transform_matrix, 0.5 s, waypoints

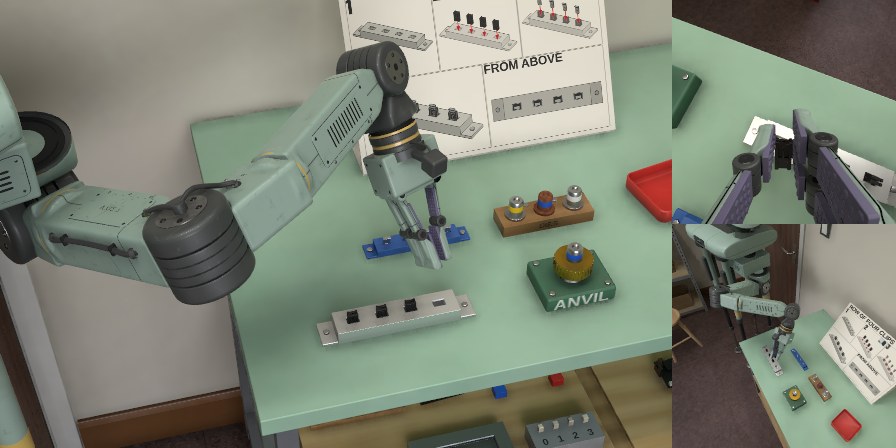R 666 -256 114, 7 -51 -86, -99 -13 0, 14. Base. Camera 86 -1140 1121, 33 66 -67, 88 -47 -3
matrix: 0.111 -0.991 0.069 0.666 -0.848 -0.131 -0.514 -0.256 0.518 -0.002 -0.855 0.114; gripper: 0.014
base: 0.000 0.000 0.000

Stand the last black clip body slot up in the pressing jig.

matrix: -0.191 -0.967 -0.168 0.662 -0.729 0.255 -0.636 -0.303 0.658 0.001 -0.753 0.056; gripper: 0.011
